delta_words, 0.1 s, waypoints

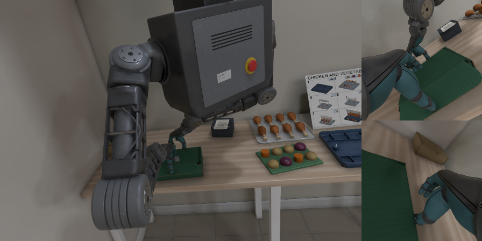R -127 624 990, -7 100 5, -81 -8 59, 52, tips 15 13 124, 24 80 125, 6 80 125, -10 40 66. L -143 574 805, 3 95 31, -14 31 -94, 87, tips 16 2 125, 21 -100 125, 4 -100 125, -12 -100 121. Base. Camera 680, -8 42 90, 98 18 0

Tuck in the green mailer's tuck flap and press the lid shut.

R left 1 tipaway 0 close 1t501499500i500500500m500500500r500500500 L left 1 up 17 near 11 tipnear 2 open 3t499503499i500500500m500500500r500500500 B500500501
